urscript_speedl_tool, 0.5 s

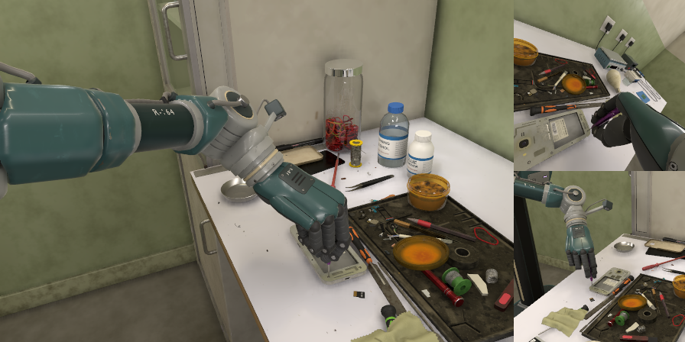R 62 390 465, 14 99 -2, 85 -13 -51, 0, tips 15 40 124, 24 55 126, 6 51 124, -10 41 61, -21 40 55. Camera 447, -4 49 87, 100 8 0

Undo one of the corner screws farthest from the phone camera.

speedl(in_tool([-0.006, 0.001, 0.001, 0.07, 0.16, -1.34]), a=5)
rq_move(255)
set_thumb([0.000, 0.000, 0.000])
set_index([0.000, 0.000, 0.000])
set_middle([0.000, 0.000, 0.000])
set_ring([0.000, 0.000, 0.000])
set_little([0.000, 0.000, 0.000])
